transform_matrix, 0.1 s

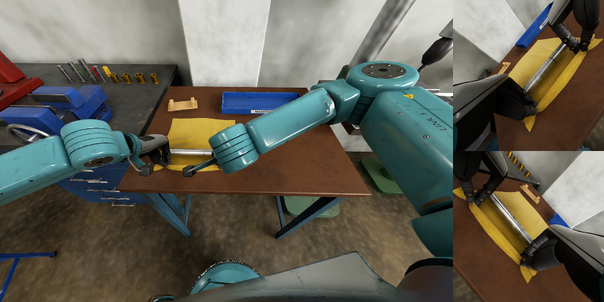R 444 -50 876, 0 0 -100, 100 -5 0, 0, tips 14 41 125, 22 50 126, 4 49 126. L 485 117 876, 0 0 -100, -90 44 0, 0, tips 14 -41 125, 22 -49 125, 4 -49 125. Base. Camera 179 -15 1269, 62 -13 -78, -20 -98 0
right matrix: 0.051 0.999 0.003 0.444 0.999 -0.051 0.003 -0.050 0.004 0.003 -1.000 0.876; gripper: 0.000; thumb: 0.014 0.041 0.125; index: 0.022 0.050 0.126; middle: 0.004 0.049 0.126
left matrix: -0.439 -0.898 -0.002 0.485 -0.898 0.439 -0.004 0.117 0.004 0.000 -1.000 0.876; gripper: 0.000; thumb: 0.014 -0.041 0.125; index: 0.022 -0.049 0.125; middle: 0.004 -0.049 0.125
base: 0.000 0.000 0.000

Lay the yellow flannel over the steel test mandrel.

right matrix: 0.052 0.999 -0.001 0.444 0.999 -0.052 0.001 -0.052 0.001 -0.001 -1.000 0.875; thumb: 0.020 0.081 0.103; index: 0.018 0.023 0.111; middle: 0.005 0.033 0.117
left matrix: -0.437 -0.899 -0.002 0.486 -0.899 0.437 -0.001 0.119 0.002 0.002 -1.000 0.876; thumb: 0.020 -0.080 0.103; index: 0.017 -0.023 0.110; middle: 0.005 -0.035 0.118
